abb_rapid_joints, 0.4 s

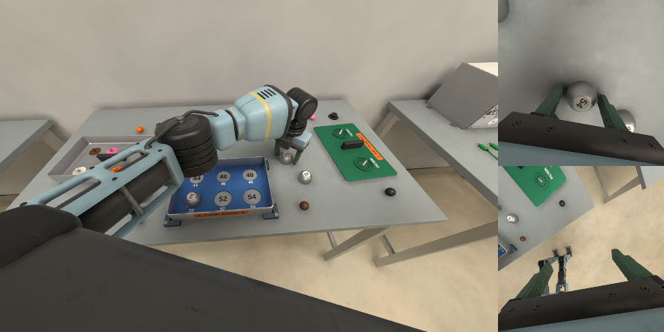R joints 14 121 35 104 -56 99 -150, 410 -402 1150, 0 0 -100, 0 -100 0, 110. L joints 108 -6 -83 39 77 -87 22, 626 -13 836, 0 0 -100, -39 -92 0, 66. Torso joints 391. Base. Camera 194 19 1288, 61 15 -78, 25 -97 0
T_ROB_R: MoveAbsJ [14.0,120.6,35.2,103.8,-56.4,98.9,-150.3], vmax, fine, tool0;
T_ROB_R: g_MoveTo 110.0;
T_ROB_L: MoveAbsJ [107.7,-6.3,-83.0,39.4,77.2,-86.9,22.4], vmax, fine, tool0;
T_ROB_L: g_MoveTo 65.8;
Set_torso [390.5];
Set_base [0.0,0.0,0.0];

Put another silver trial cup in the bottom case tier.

T_ROB_L: g_MoveTo 42.8;
